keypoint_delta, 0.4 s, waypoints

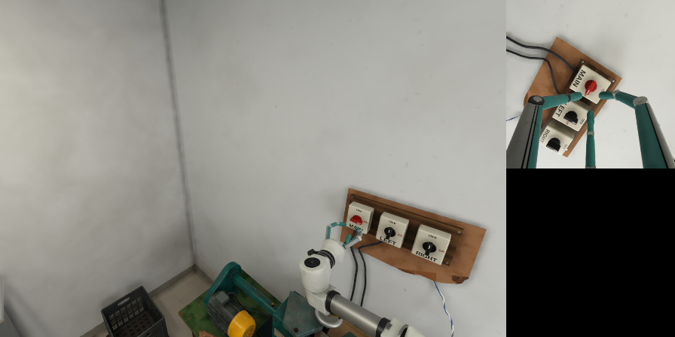R 374 544 732, 67 3 74, -1 -100 4, 39, tips 0 -26 199, 22 13 200, -23 13 200. Base. Camera 1983, 0 36 93, 100 0 0

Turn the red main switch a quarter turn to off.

R501502507506492497507500493t500501501i500500500m500500500 B500500500
